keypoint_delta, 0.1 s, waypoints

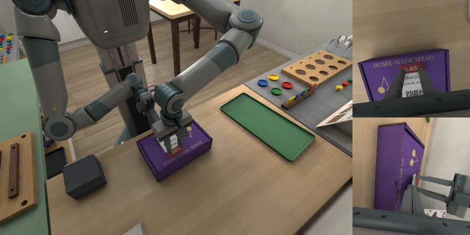R -80 573 431, 50 42 -76, 23 -91 -35, 0. L -34 582 360, 0 100 0, -84 0 -55, 39. Base. Camera 674, -4 75 66, 100 5 0

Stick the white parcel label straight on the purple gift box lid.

R500501500501495499499503502 L500505500496501497504501502 B500500500
